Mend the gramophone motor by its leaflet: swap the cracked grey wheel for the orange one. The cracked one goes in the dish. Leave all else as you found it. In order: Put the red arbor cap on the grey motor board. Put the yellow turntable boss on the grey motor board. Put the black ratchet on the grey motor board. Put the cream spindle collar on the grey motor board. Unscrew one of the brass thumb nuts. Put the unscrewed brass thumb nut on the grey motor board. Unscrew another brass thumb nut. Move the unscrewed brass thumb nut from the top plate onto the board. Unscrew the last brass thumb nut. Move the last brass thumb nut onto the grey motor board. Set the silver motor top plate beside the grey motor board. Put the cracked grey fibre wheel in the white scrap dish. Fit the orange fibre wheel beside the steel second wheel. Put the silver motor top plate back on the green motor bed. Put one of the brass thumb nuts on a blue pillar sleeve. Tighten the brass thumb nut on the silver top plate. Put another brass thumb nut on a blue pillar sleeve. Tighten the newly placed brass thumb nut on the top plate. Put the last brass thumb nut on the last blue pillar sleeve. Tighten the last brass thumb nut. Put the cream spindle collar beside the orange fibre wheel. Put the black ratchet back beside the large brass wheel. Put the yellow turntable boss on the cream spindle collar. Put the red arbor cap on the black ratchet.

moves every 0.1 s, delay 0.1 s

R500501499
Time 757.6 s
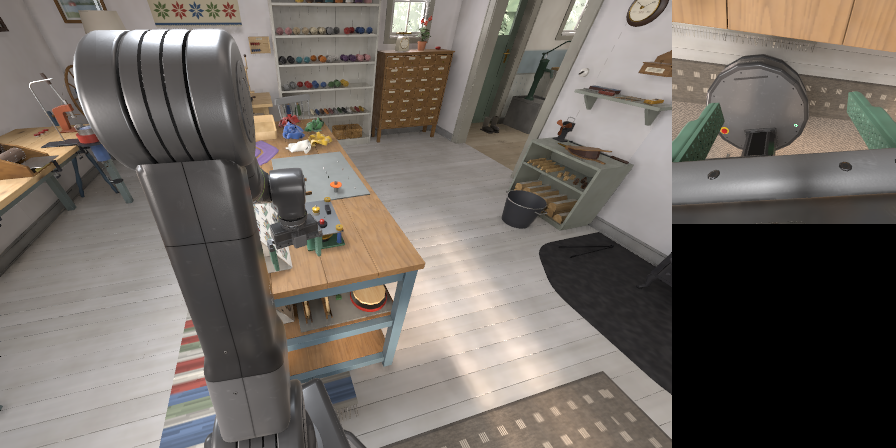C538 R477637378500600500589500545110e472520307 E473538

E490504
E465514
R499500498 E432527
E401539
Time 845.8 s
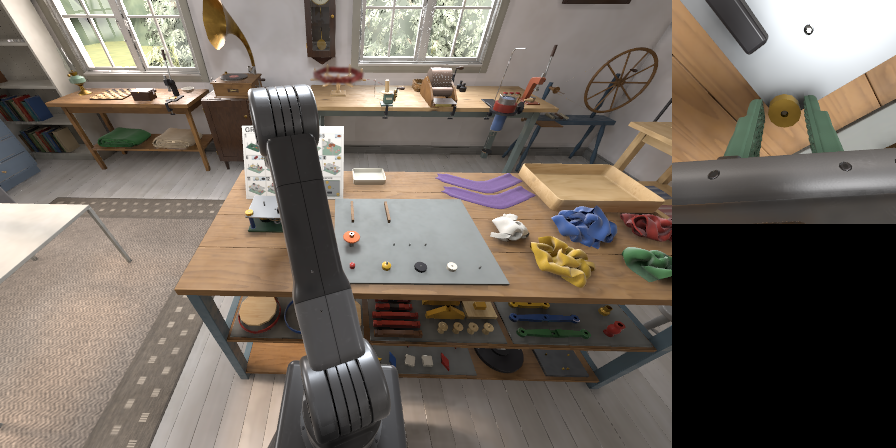C542 R474655433500600500569500572034e482544356 E503541

R500499499500560500500
R501499499500560500500
R501499499500559501500
R501499499500559501500
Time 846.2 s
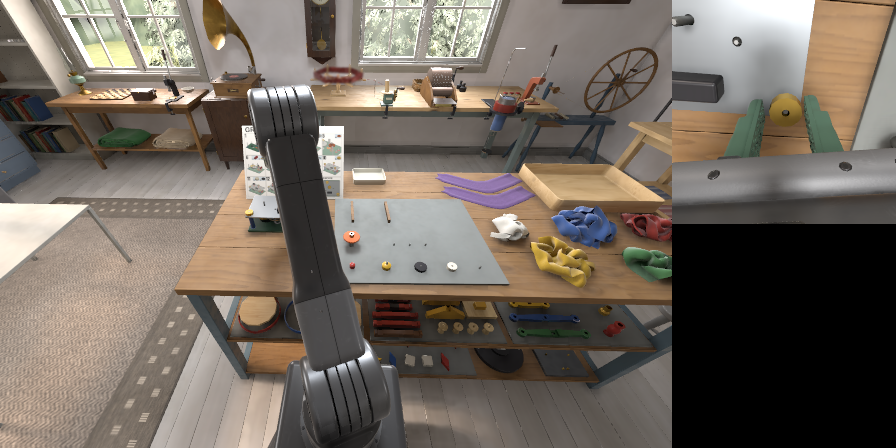C542 R474655433501600500600499492034e482544357 E503541

R500499499500560500500
R500499499500560500500
R500499499500560500500
R501499500500560500500
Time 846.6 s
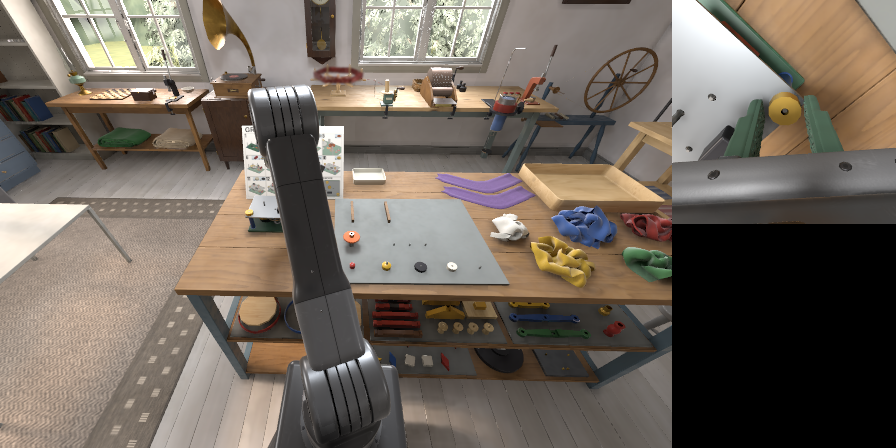C542 R474655433500600500557500418034e482544357 E503541

R501500500500556500500
R501500499500548500500
R501499499501534500466
R500499499501516500500
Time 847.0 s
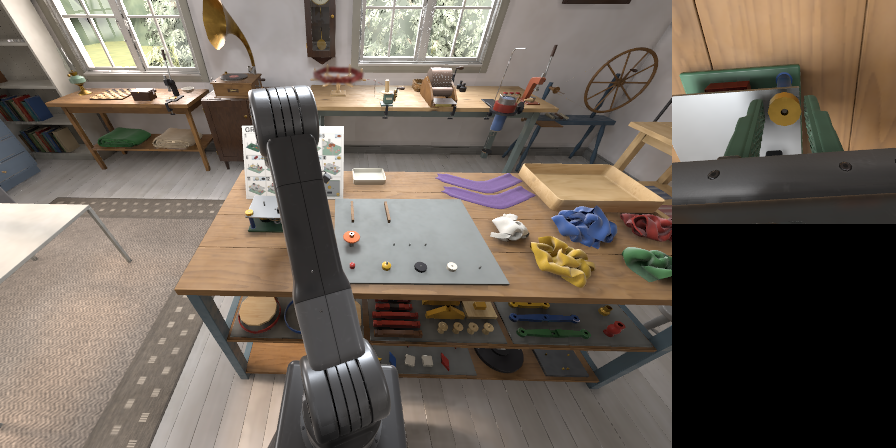C542 R474655433500600499484499401034e482544357 E503541

R500499499500504500500
hold
hold
hold
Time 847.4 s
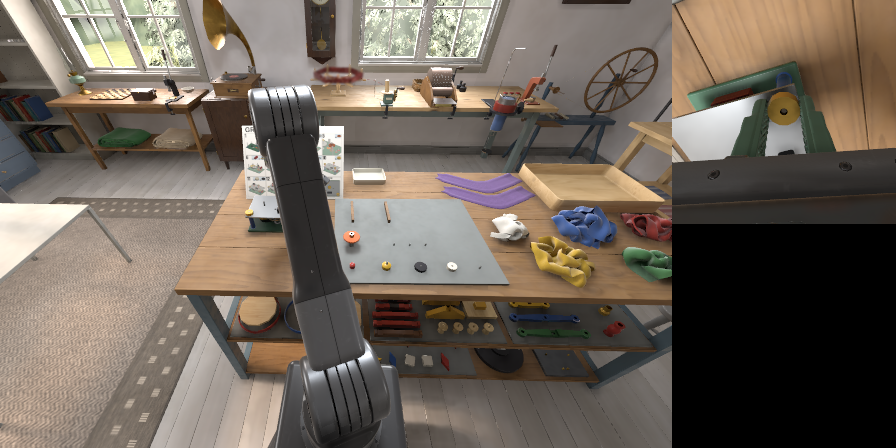C542 R474655433500600500476500403027e482544357 E503541

R501499499500491500500
R501499499500475500500
R501499499500459500500
R501499499500448500500
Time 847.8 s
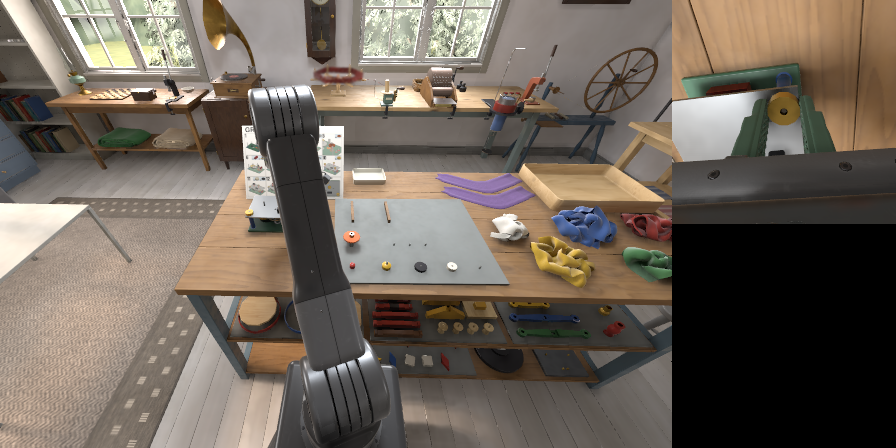C542 R474655433500600500510500400027e482544357 E503541

R501499499500442500500
R501499500500440500500
R501499500500440500500
R500499500500440500500
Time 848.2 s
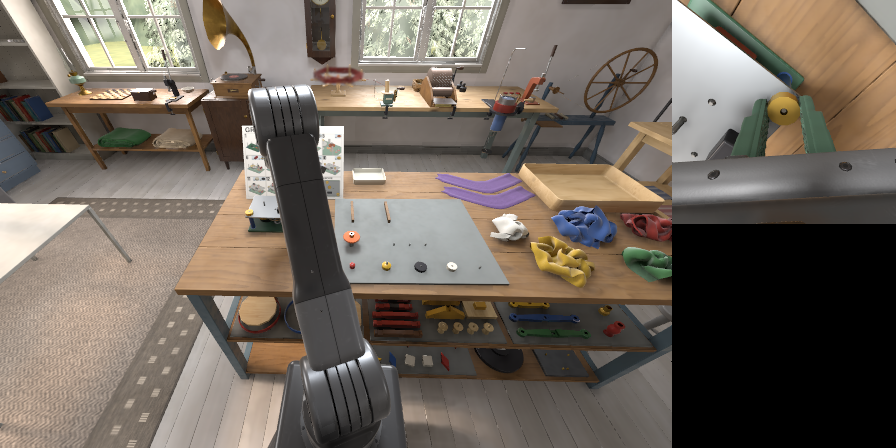C542 R474655433500600500582500443027e482544357 E503541

R500499500500440500500
R500499500500440500500
R500499501500440500500
R500499501500440500500
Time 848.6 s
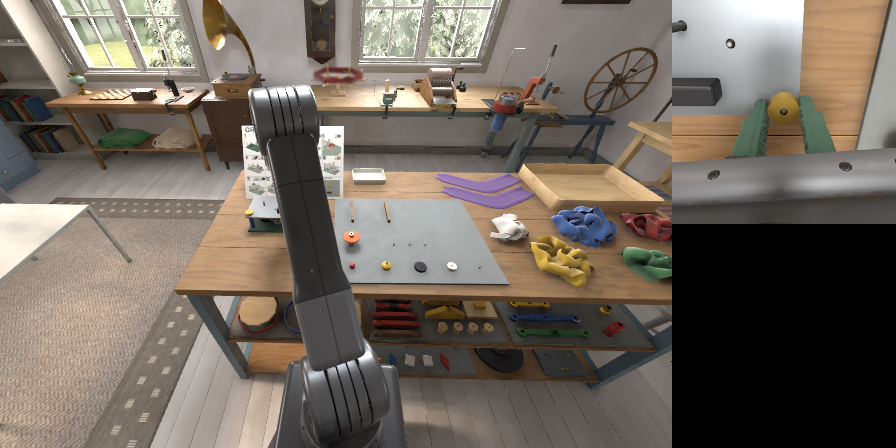C542 R474655433500600500596500528027e482544357 E503541

R499499501501440500500
R499499500501440501500
R499499500501440501500
R499499500501440501500
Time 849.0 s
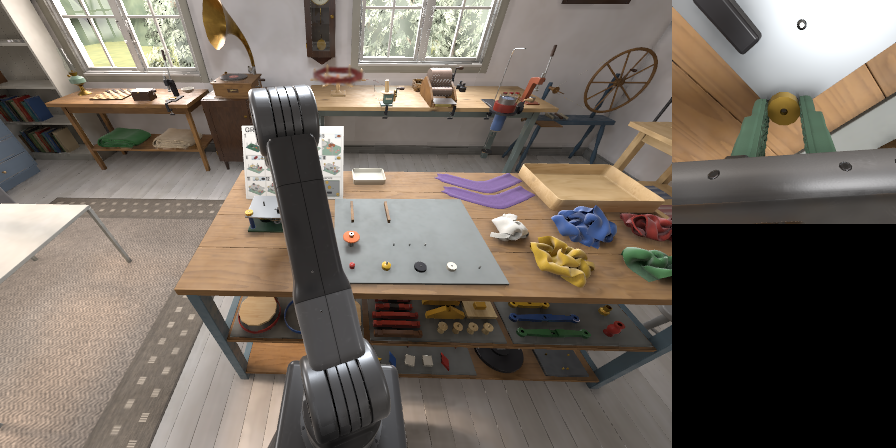C542 R475655433500600500539500592027e482544357 E503541

R498499500500440500500
R498499500500440500500
R498499499500440501500
R498499499500440501500
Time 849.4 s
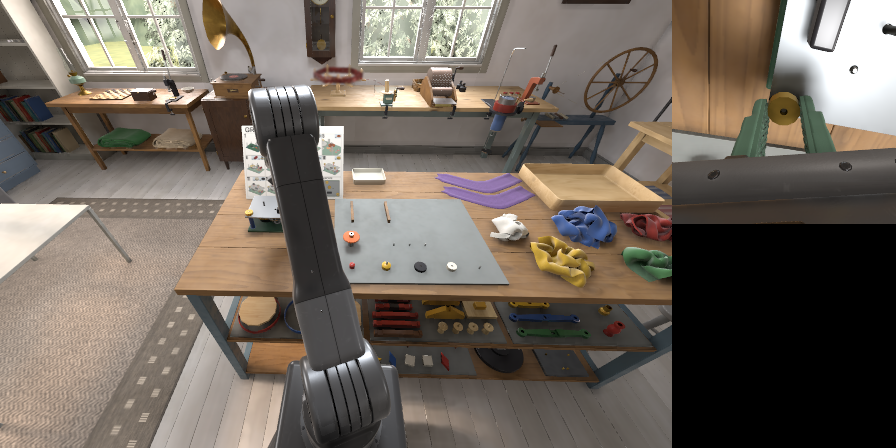C542 R475654433501600500453500588027e482544357 E503541

R498499499500440501500
R499499498500440501500
R499499498500444501500
R499499498500451500500
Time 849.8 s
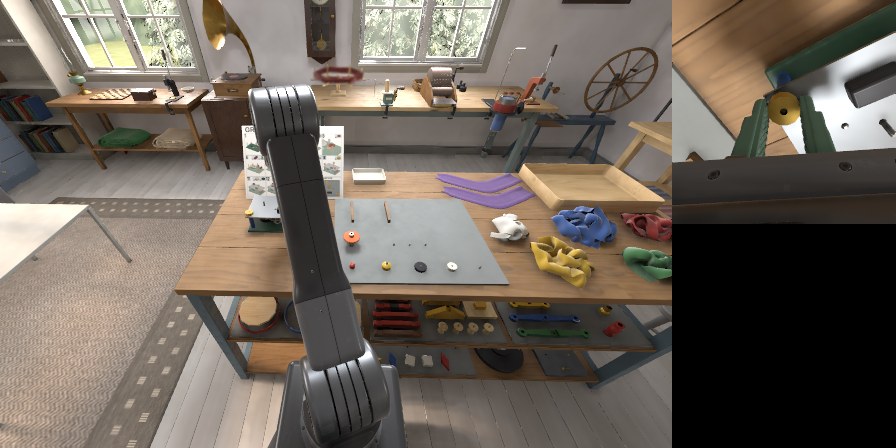C542 R475654433500600500402500522027e482544356 E503541

R499498498500466500500
R499497498499484500500
R500496498
hold
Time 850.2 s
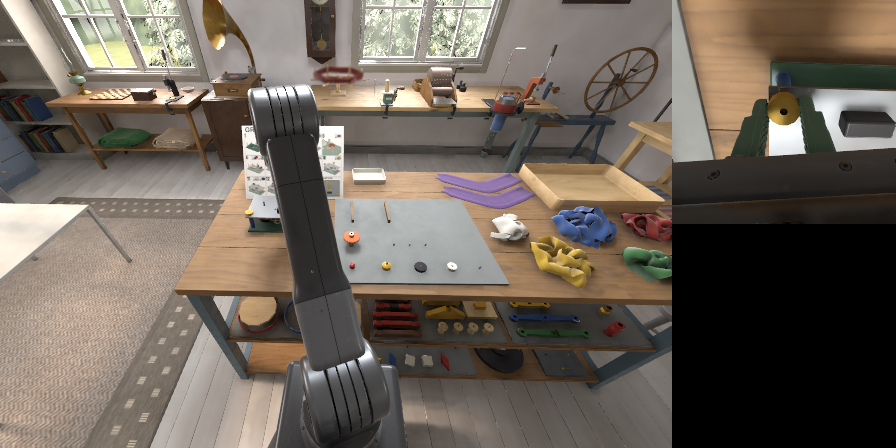C542 R474654433500600500400500490027e482544356 E503541

hold
hold
R500493498
R501486498
R507479496
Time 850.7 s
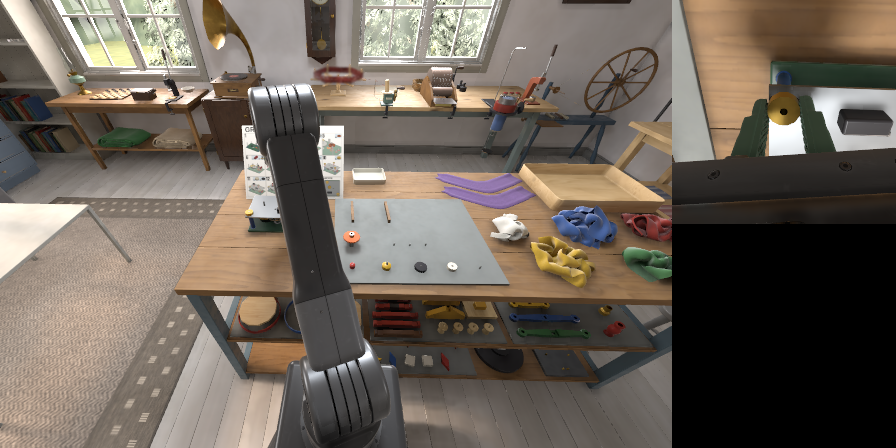C542 R474651433500600500400500491027e483543355 E503541

R516478495500501500500
R529482492500505500500
R536488490500512500500
R532493491500525500500
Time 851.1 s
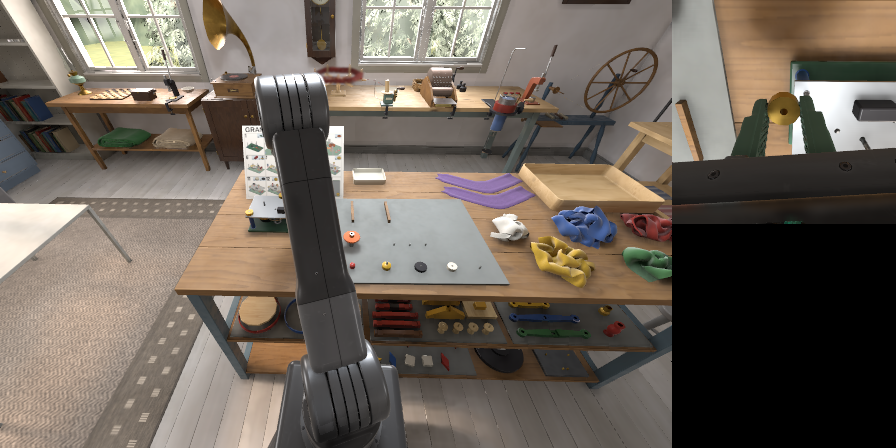C542 R485644430500600500400500499027e489538351 E503541

R523496493500537500500
R520498493500543500500
R521498493500545500500
R524498493500545500500
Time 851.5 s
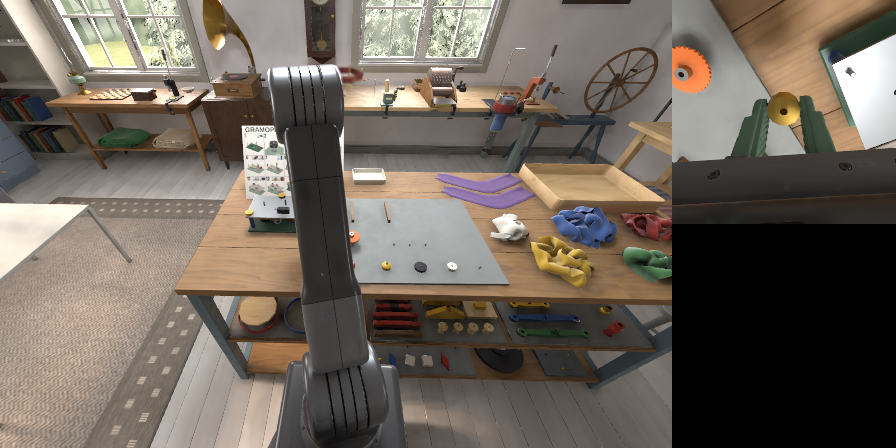C542 R495643428500600500417500556027e493535349 E503541

R526498492500544499500
R531498491500544499500
R534499490500544500500
R536499489500544500500
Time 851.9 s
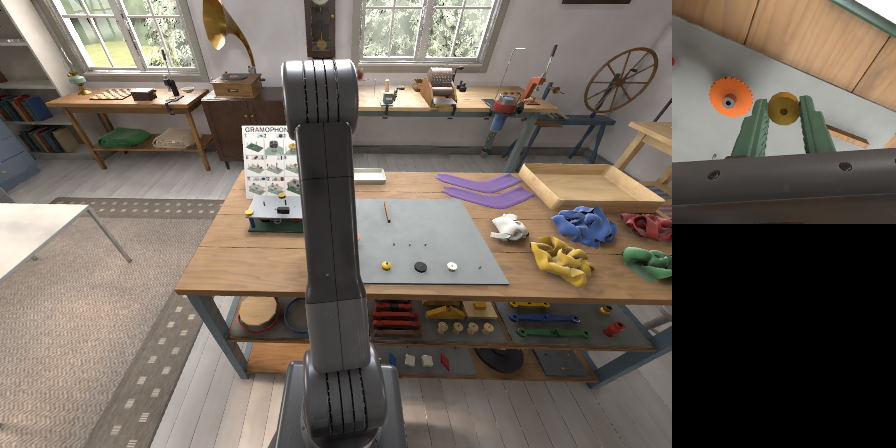C542 R507643424500600500468500595027e499533347 E503541

R537499488500544500500
R537499489500544499500
R537500489500544499500
R534500490500545500500
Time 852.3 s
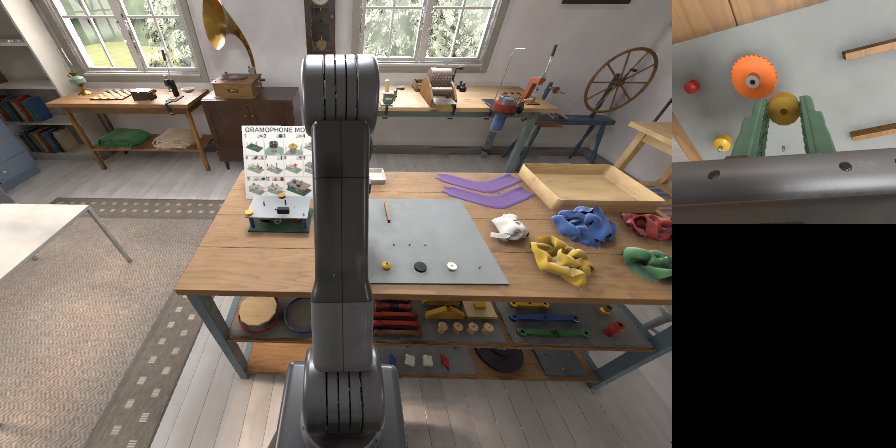C542 R523643420500600500533500594027e506532345 E503541

R531500491500545500500
R527501492500544500500
R523501492500544500500
R521502493500544500500
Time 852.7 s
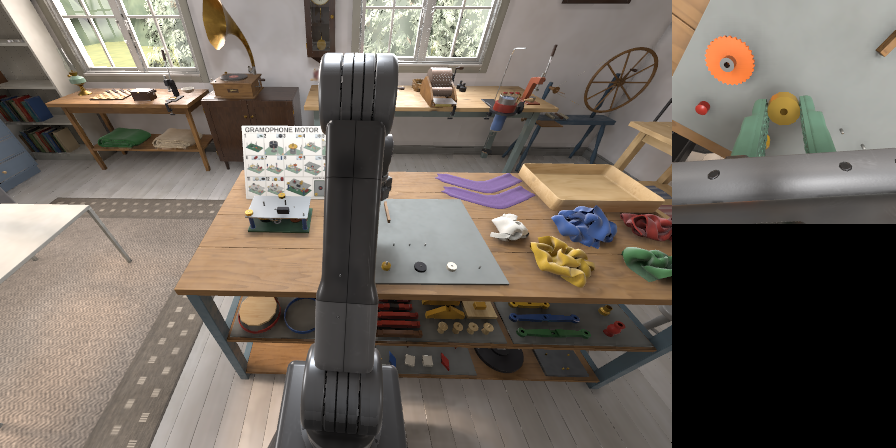C542 R535643416500600500584500554027e511531344 E503541

R520503494500543499500
R523505493500537499500
R527508492500529500500
R530517491500517500500
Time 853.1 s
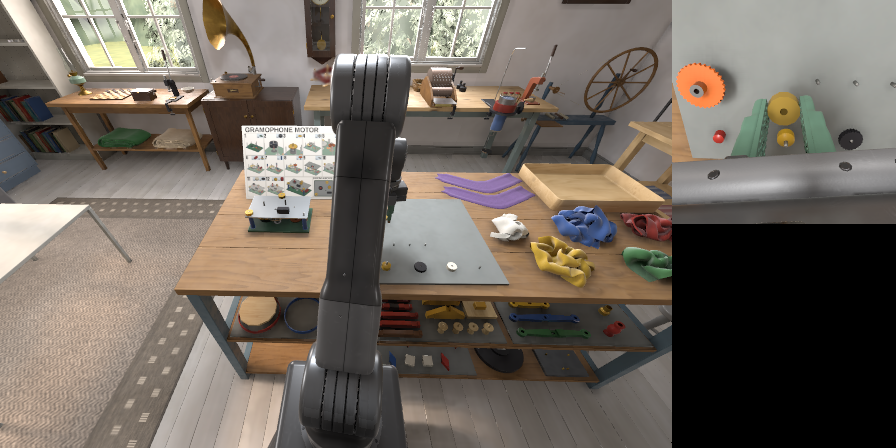C542 R545646414500600500600500502027e516532345 E503541

R530525491500506500500
R520524493
R508518496
R501508498
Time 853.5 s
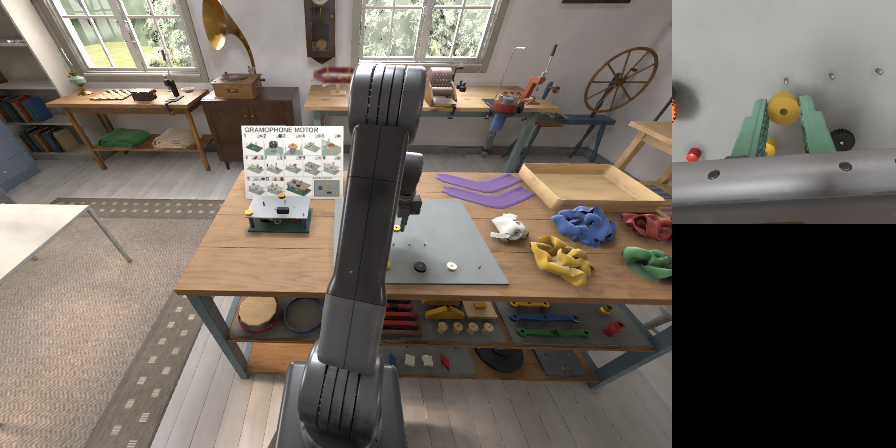C542 R553656411500600500600500497027e521536349 E503541

R500502499
hold
hold
R499504499
R499511499
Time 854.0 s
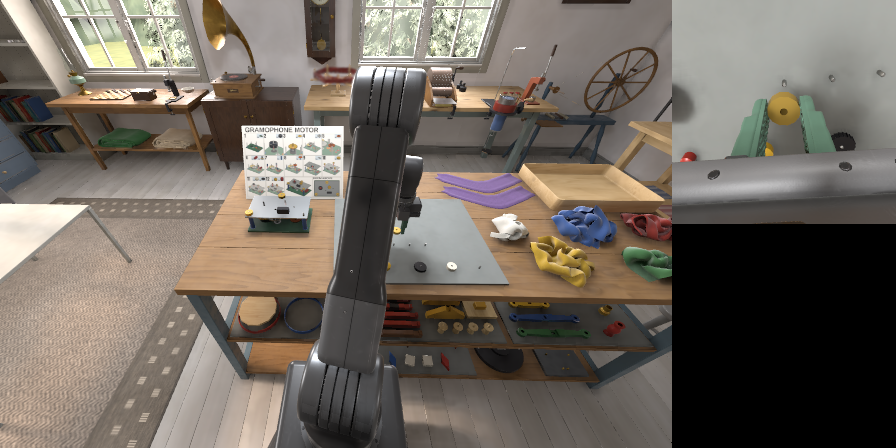C542 R554657411500600500600500497027e521537350 E503541

R500519499
R500523499
R500521498
R499515499
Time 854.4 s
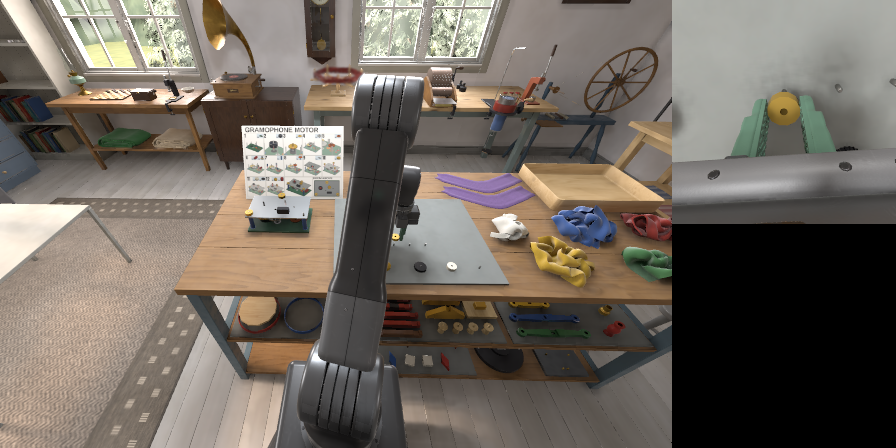C542 R554666411500600500600500497027e523541354 E503541

R499510499
R499507499
R500506499
R500507499
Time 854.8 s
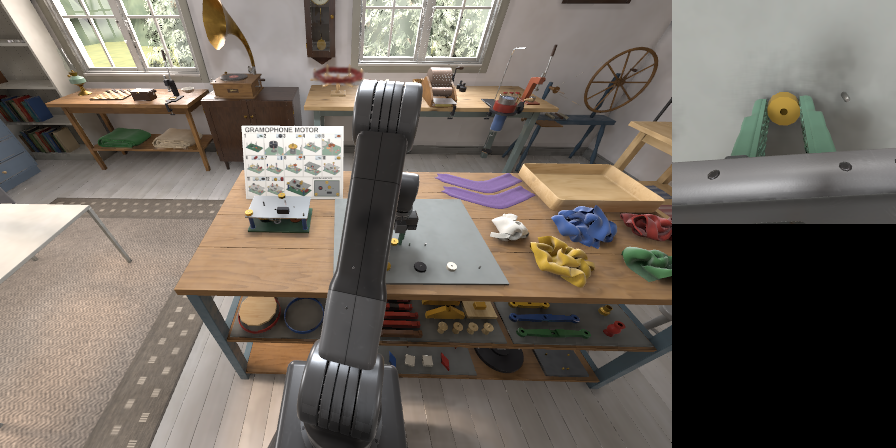C542 R554670411500600500600500497027e523543357 E503541

R500505499
hold
hold
R499500499500500500515
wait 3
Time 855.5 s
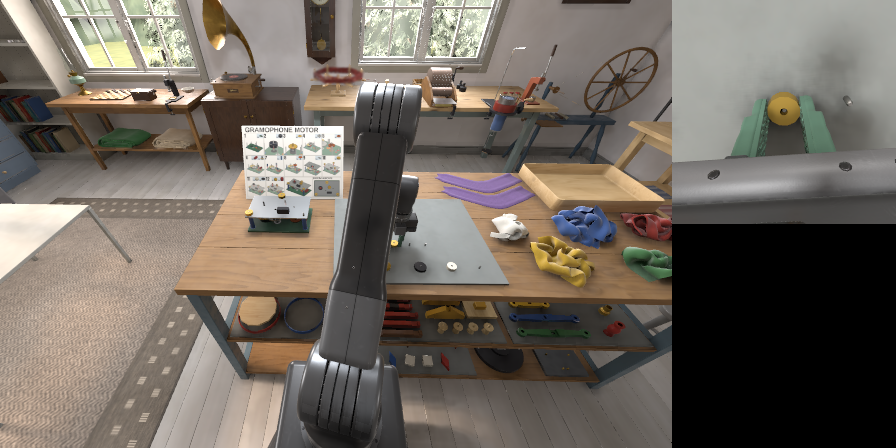C542 R554671411500600500600500497027e523543357 E503541

hold
hold
R500495500
R500488500
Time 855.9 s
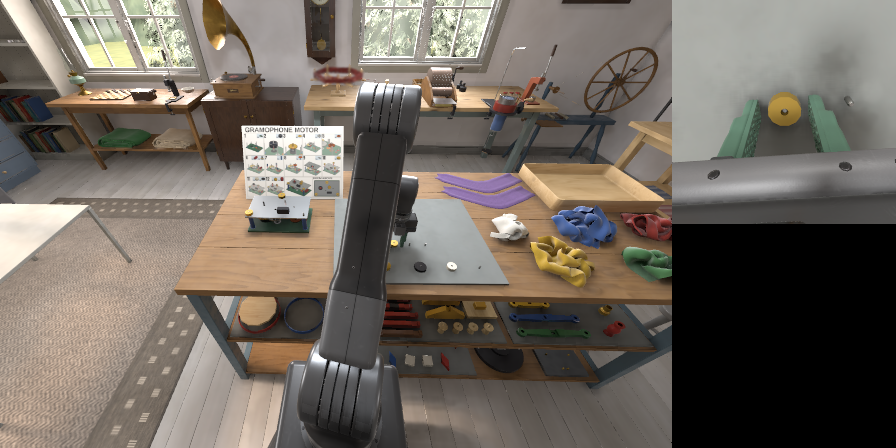C542 R554672411500600500600500497042e523543357 E503541

R495478500
R487468501
R475464504
R463468506
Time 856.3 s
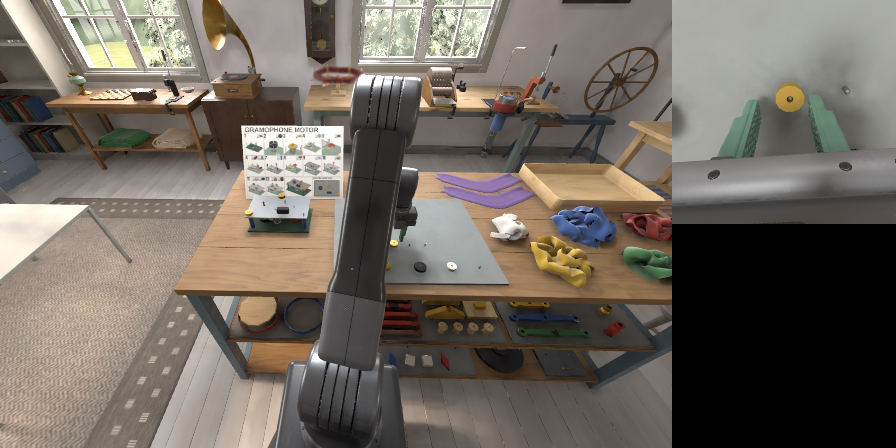C542 R550661412500600500600500497042e519537351 E503541

R454475507
R450480508
R450485508500507501500
R451488508500520501500
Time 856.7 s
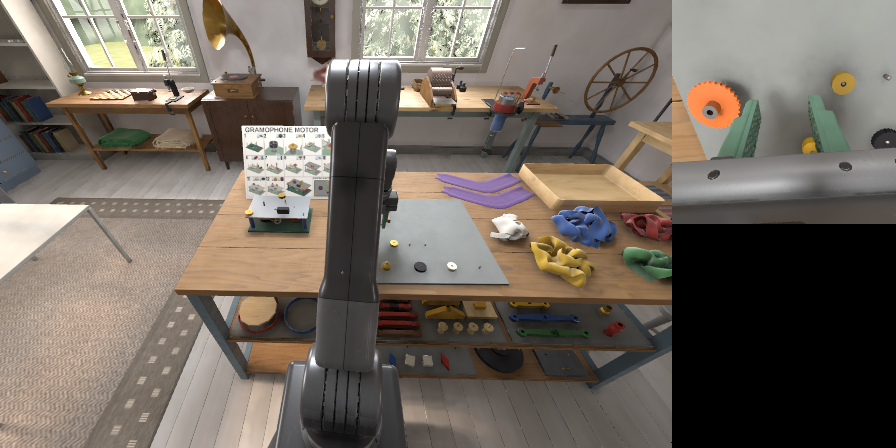C542 R531651415500600500600500496042e508533347 E503541

R451490508500531500505
R450492509500539500500
R449494509500542501500
R448495509500541501497
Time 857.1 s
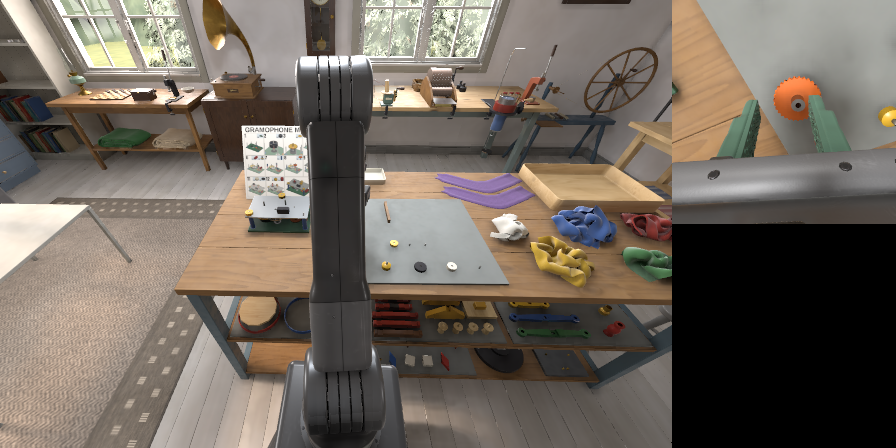C542 R510647419500600500587499450047e499533346 E503541

R447495508501539500500
R447495508501538500500
R448496509500536501500
R448497509500534501500
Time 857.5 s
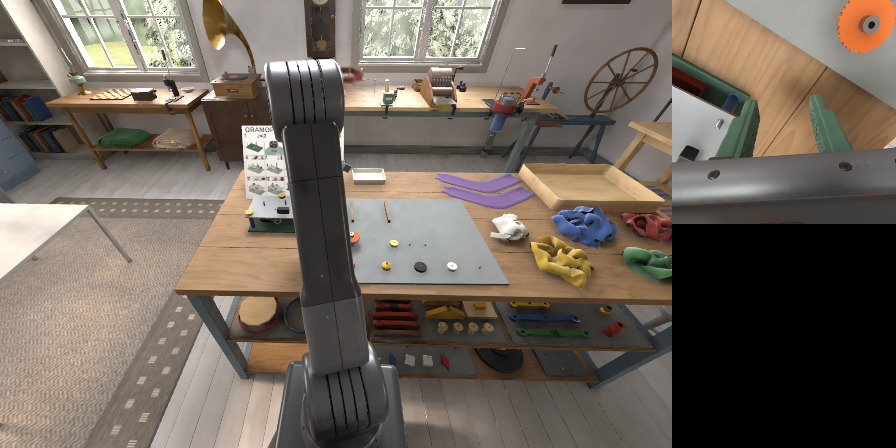C542 R487645423501600500546500411044e488535347 E503541

R447498509500532500500
R447497509500531500500
R447498509501529501500
R448499508501528501500
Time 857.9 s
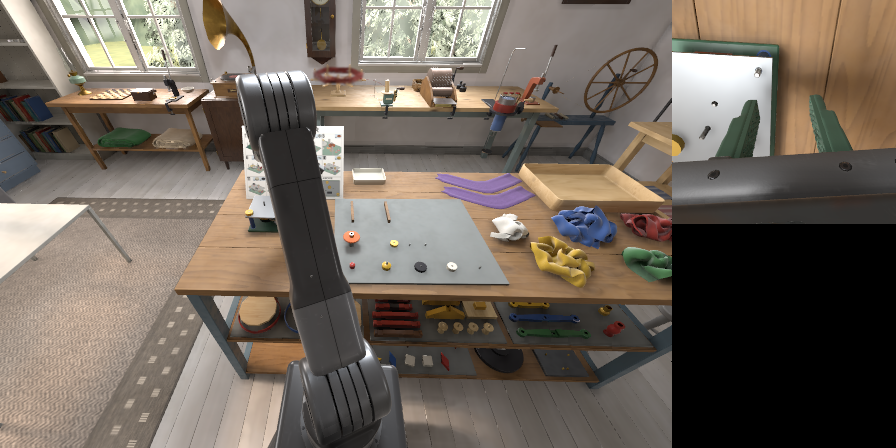C542 R464645428501600500500500400044e478539350 E503541

R448499508500528501500
R448499509500527500500
R449499509500526500500
R451500508501525501500
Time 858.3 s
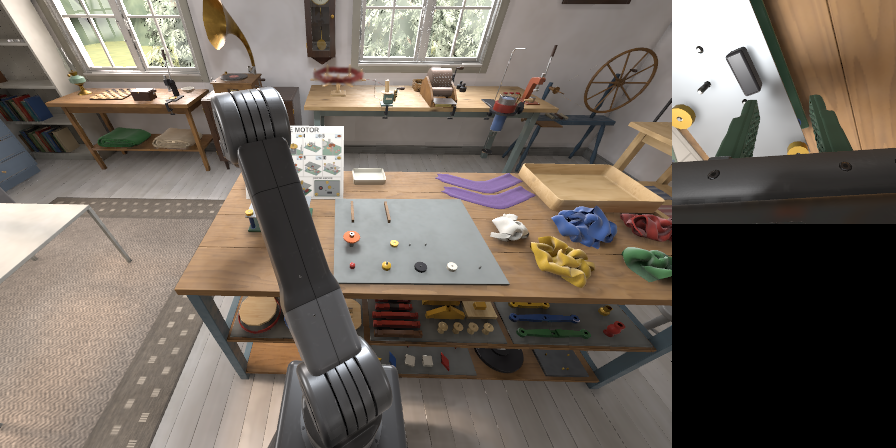C542 R441645432501600500461500408044e466547353 E503541

R460499507501520501500
R472499504500514500500
R486499502500508500500
R495499500
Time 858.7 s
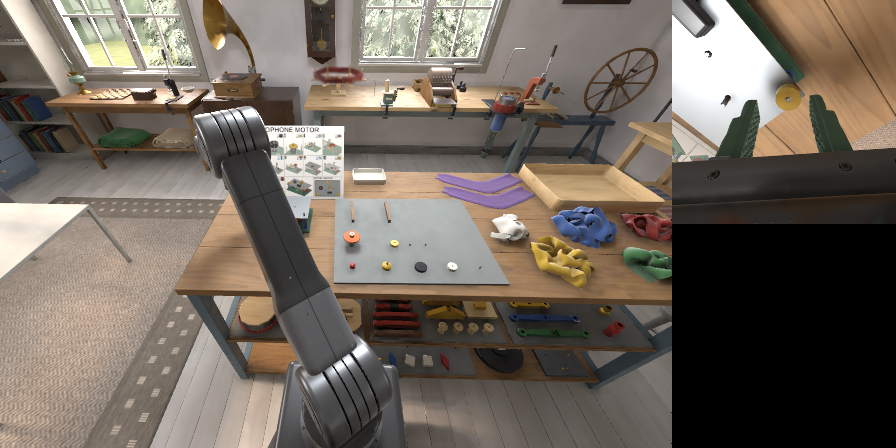C542 R426645434501600500438500421044e459553355 E503541

hold
hold
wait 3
R503499499
hold
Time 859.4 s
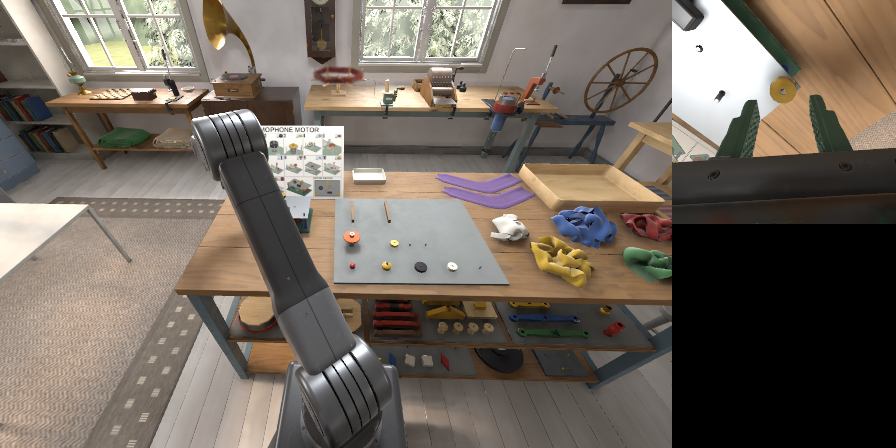C542 R425645435501600500437500422044e460553355 E503541

hold
R501499499
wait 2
R501503499
R501508499
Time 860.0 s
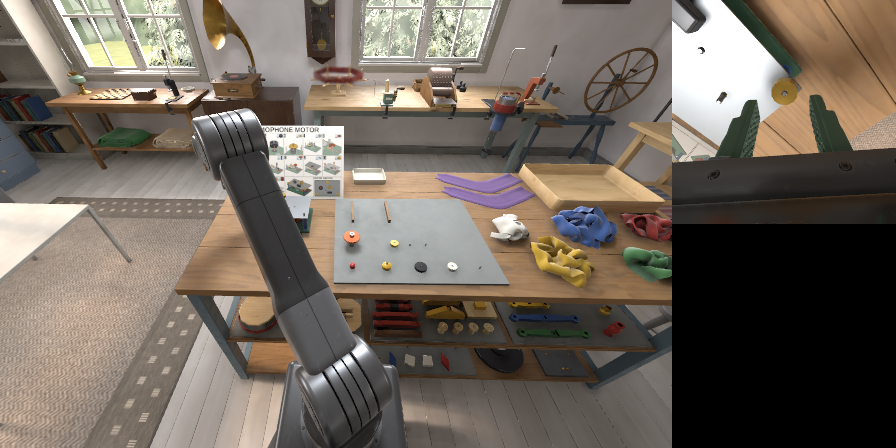C542 R426645435500600500437500422044e460553355 E503541

R501516499
R501522499
R501520499
R501514499
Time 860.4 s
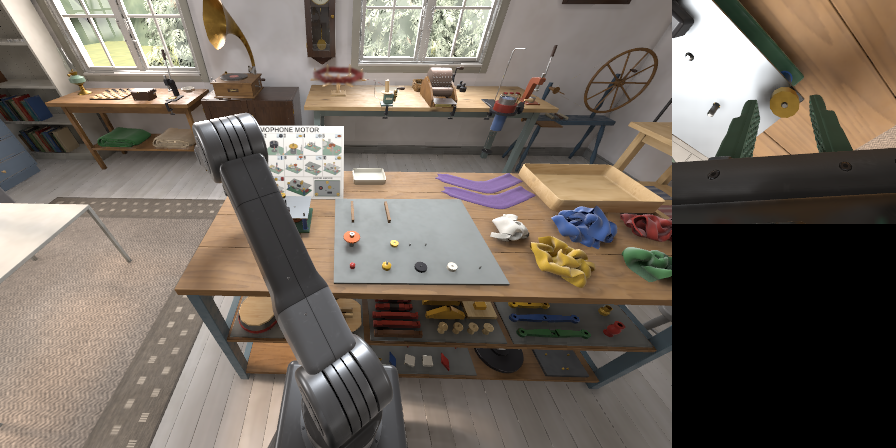C542 R426654435501600500437500422044e458556357 E503541

R501506499
hold
hold
R501499499500500501460
R501499499500500501460
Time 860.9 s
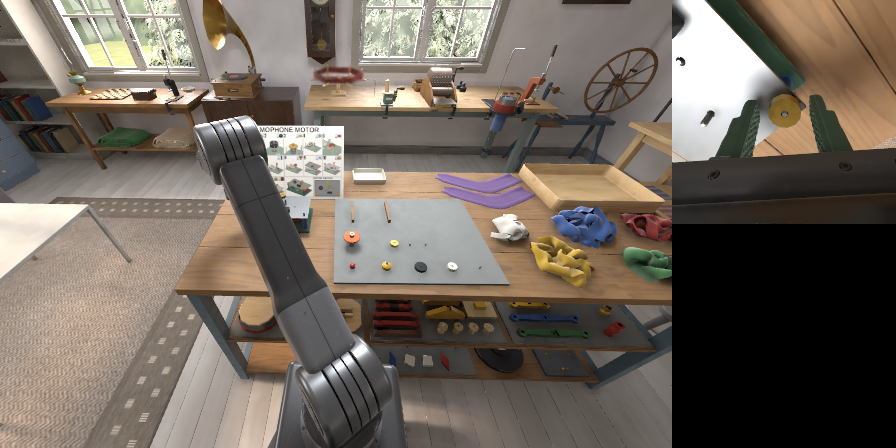C542 R426655435500600500437500422044e458557357 E503541

R501499499500500500460
R501499499500500500471
hold
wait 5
R501499500500488500500
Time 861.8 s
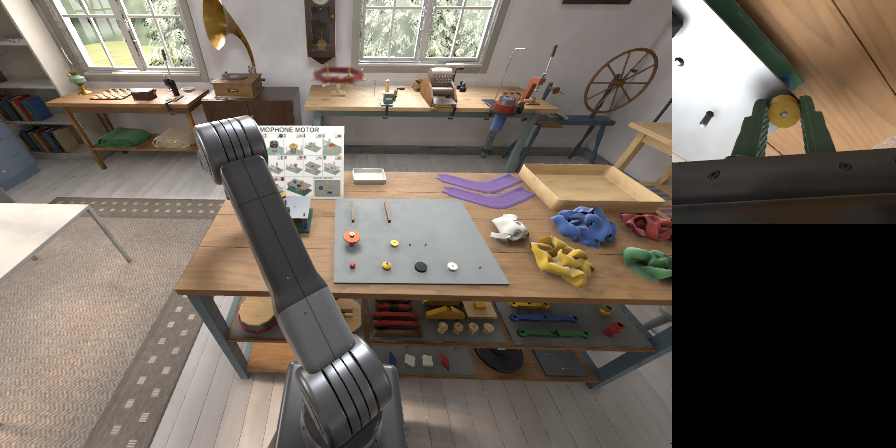C542 R426656435500600500437500422027e458557357 E503541

R501499500500474500500
R501499500500458500500
R501499500501446500500
R501499499500441500500
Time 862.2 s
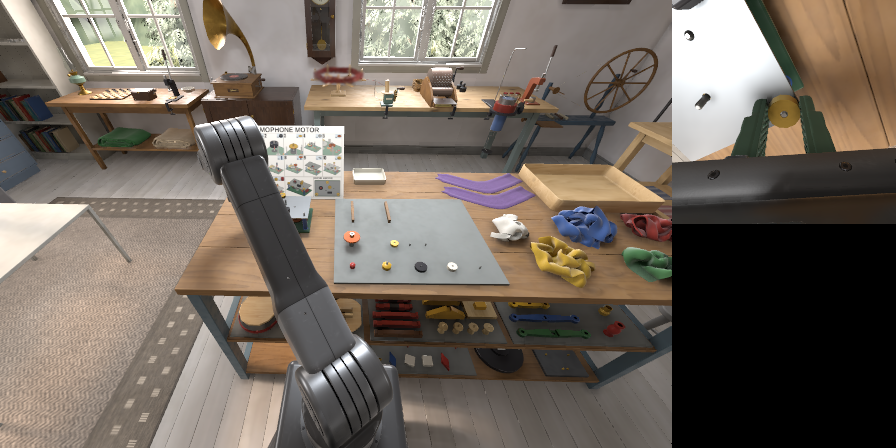C542 R426656435500600500478500402027e458557357 E503541

R501498499500440500500
R501499499500440500500
R501499499500440500500
R501499499500440500500
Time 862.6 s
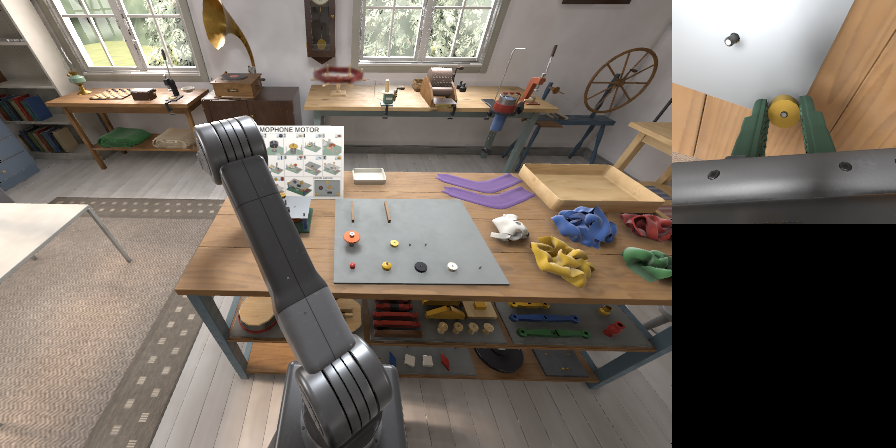C542 R426655435500600500562500421027e458557357 E503541

R501499499500440500500
R501499498500440500500
R502498498500440500500
R502498498500441500500
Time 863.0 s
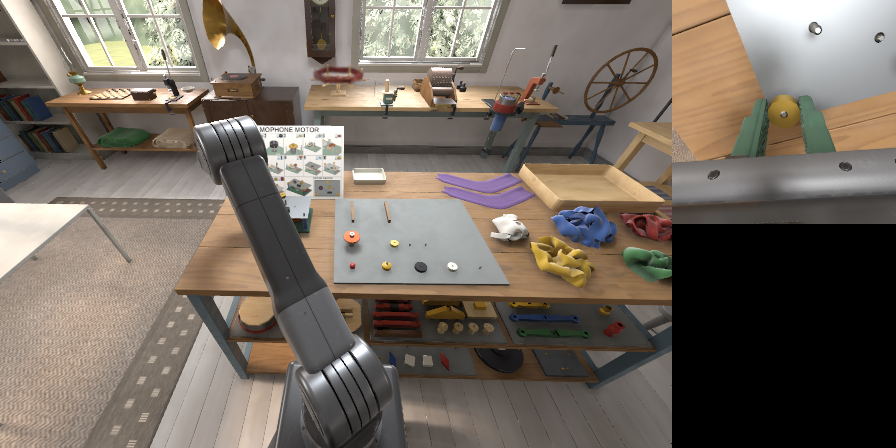C542 R426655435500600500600500498027e458557357 E503541

R502498498500441500500
R502498498500440500500
R502499498500440500500
R502499498500440500500
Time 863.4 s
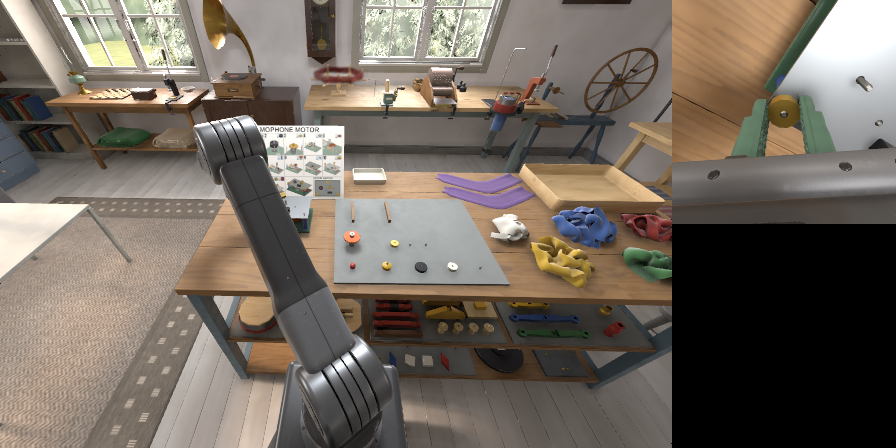C542 R426655435500600500565500576027e458556357 E503541

R503499499500440500500
R503498499500440499500
R503498499500440499500
R503499499500440499500
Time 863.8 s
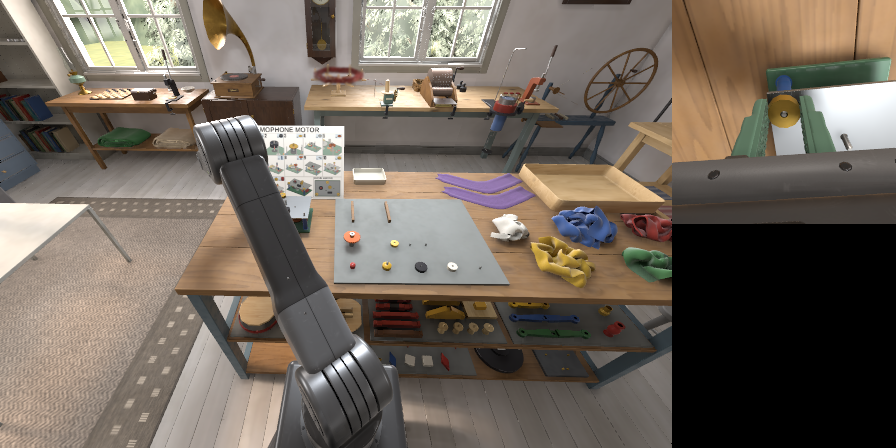C542 R426655435500600500482500598027e458556357 E503541

R503499499500441500500
R503499500500441500500
R502499500500440500500
R502499500500440500500
